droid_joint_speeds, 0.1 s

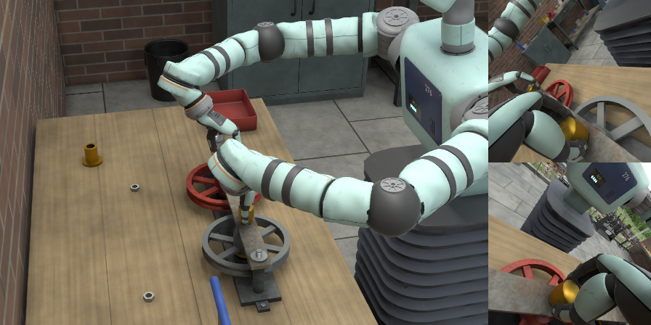R joints 86 38 -65 63 164 -128 -58, 516 -109 119, 0 0 -100, -87 50 0, 24, tips 13 21 104, 17 58 105, 3 57 105. L joints 83 53 -68 84 145 -84 -42, 514 112 115, 0 0 -100, 30 96 0, 24, tips 13 -22 104, 18 -59 105, 4 -58 105. Torso joints 216. Base. Camera 761 1247 970, -18 -83 -53, -98 21 0

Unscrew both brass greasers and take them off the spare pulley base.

[-0.01, 0.00, 0.00, 0.00, -0.01, 0.00, -0.01, 0.88, 0.000, 0.000, 0.000, 0.000, 0.000, 0.000, 0.000, 0.000, 0.000, 0.05, 0.27, -0.19, 0.41, -0.41, 0.78, 0.53, 0.89, 0.000, 0.000, 0.000, 0.000, 0.000, 0.000, 0.000, 0.000, 0.000, 0.003, 0.000, 0.000, 0.00]
